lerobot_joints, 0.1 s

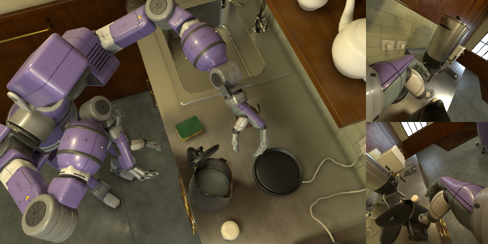R joints 138 21 -85 129 -110 115 14, 454 -13 288, 71 40 -58, 32 -92 -24, 54, tips 15 12 124, 21 81 125, 4 81 125, -12 82 122. L joints -31 137 54 82 132 -21 53, 674 124 306, 18 -82 -54, -97 -23 3, 40, tips 15 -20 124, 21 -74 125, 4 -75 126, -12 -75 122. Torso joints 442. Camera 679 -225 1177, -22 36 -91, 89 46 -3
{"right_j1.pos": 138.0, "right_j2.pos": 21.0, "right_j3.pos": -84.8, "right_j4.pos": 128.8, "right_j5.pos": -110.4, "right_j6.pos": 115.1, "right_j7.pos": 14.0, "right_grip.pos": 56, "right_thumb_x.pos": 15.1, "right_thumb_y.pos": 12.3, "right_thumb_z.pos": 124.2, "right_index_x.pos": 21.0, "right_index_y.pos": 81.2, "right_index_z.pos": 125.5, "right_middle_x.pos": 4.0, "right_middle_y.pos": 81.3, "right_middle_z.pos": 124.9, "right_ring_x.pos": -12.4, "right_ring_y.pos": 81.9, "right_ring_z.pos": 121.7, "left_j1.pos": -30.8, "left_j2.pos": 137.1, "left_j3.pos": 53.8, "left_j4.pos": 81.9, "left_j5.pos": 131.5, "left_j6.pos": -20.6, "left_j7.pos": 53.0, "left_grip.pos": 41, "left_thumb_x.pos": 14.5, "left_thumb_y.pos": -19.6, "left_thumb_z.pos": 124.1, "left_index_x.pos": 21.0, "left_index_y.pos": -74.0, "left_index_z.pos": 125.4, "left_middle_x.pos": 4.1, "left_middle_y.pos": -74.6, "left_middle_z.pos": 125.6, "left_ring_x.pos": -12.4, "left_ring_y.pos": -75.2, "left_ring_z.pos": 121.7, "t1.pos": 442.4}

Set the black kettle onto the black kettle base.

{"right_j1.pos": 141.4, "right_j2.pos": 7.1, "right_j3.pos": -94.6, "right_j4.pos": 117.5, "right_j5.pos": -105.3, "right_j6.pos": 113.0, "right_j7.pos": 27.9, "right_grip.pos": 56, "right_thumb_x.pos": 15.3, "right_thumb_y.pos": 12.7, "right_thumb_z.pos": 124.2, "right_index_x.pos": 20.9, "right_index_y.pos": 81.9, "right_index_z.pos": 125.6, "right_middle_x.pos": 4.1, "right_middle_y.pos": 81.4, "right_middle_z.pos": 124.9, "right_ring_x.pos": -12.4, "right_ring_y.pos": 82.3, "right_ring_z.pos": 121.7, "left_j1.pos": -37.5, "left_j2.pos": 140.7, "left_j3.pos": 57.8, "left_j4.pos": 78.4, "left_j5.pos": 132.9, "left_j6.pos": -18.6, "left_j7.pos": 49.9, "left_grip.pos": 42, "left_thumb_x.pos": 14.6, "left_thumb_y.pos": -19.3, "left_thumb_z.pos": 124.2, "left_index_x.pos": 20.9, "left_index_y.pos": -74.1, "left_index_z.pos": 125.4, "left_middle_x.pos": 4.1, "left_middle_y.pos": -74.8, "left_middle_z.pos": 125.6, "left_ring_x.pos": -12.5, "left_ring_y.pos": -75.4, "left_ring_z.pos": 121.7, "t1.pos": 442.0}
